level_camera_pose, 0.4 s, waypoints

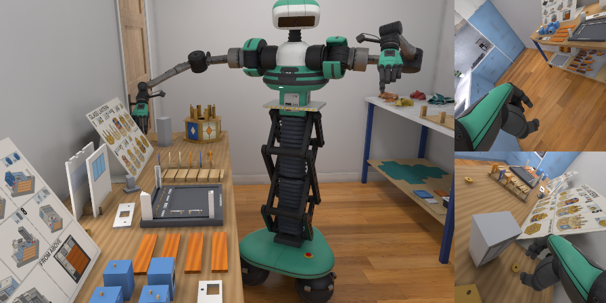R -420 432 1780, 0 100 0, 2 0 -100, 35, tips 15 22 125, 23 72 125, 6 72 126, -10 40 66, -21 39 60. L 545 180 1301, 1 100 1, 32 -2 95, 15, tips 15 -26 124, 15 -68 125, 7 -43 74, -10 -40 66, -21 -39 60. Base. Camera 513, -1 30 96, 100 2 0
R395608695500600500502500400035t500500500i500500500m500500500r500500500l500500500 L636545575501600501532498595015t500500500i500500500m500500500r500500500l500500500 B500500500

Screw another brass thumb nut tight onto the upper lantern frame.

R395615695500600500501500400035i501500501l500500499 L636545575501600501534499594015t500499500r500501499 B500500501
